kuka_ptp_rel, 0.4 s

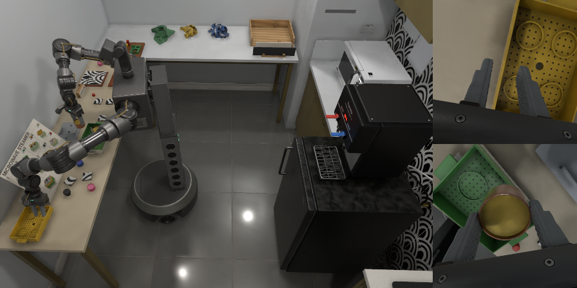R joints 113 1 -104 113 -67 13 -27, 419 -2 204, 4 4 -100, 76 -65 0, 57. L joints 101 46 -125 74 -72 -7 15, 580 561 104, 9 37 -93, 97 -22 0, 30. Torso joints 754. Base. Camera -198 1453 1522, -11 -64 -76, -99 17 0

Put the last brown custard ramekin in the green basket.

R: PTP_REL {A1 -2.45, A2 -8.30, A3 0.67, A4 -0.24, A5 0.90, A6 -3.26, A7 -0.17}
R: GRIP(52.4)
L: PTP_REL {A1 -0.02, A2 -0.12, A3 0.00, A4 -0.07, A5 -0.05, A6 0.02, A7 0.04}
